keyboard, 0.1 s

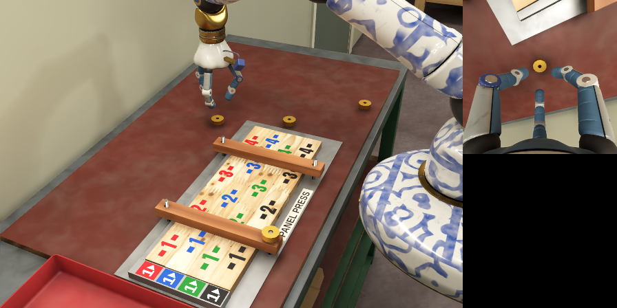R -58 630 1127, 0 100 0, -98 0 -21, 44, tips 0 -30 146, 26 15 147, -26 15 147. Base. Camera 722, -2 58 81, 100 3 0

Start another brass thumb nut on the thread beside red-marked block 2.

> f7 x1
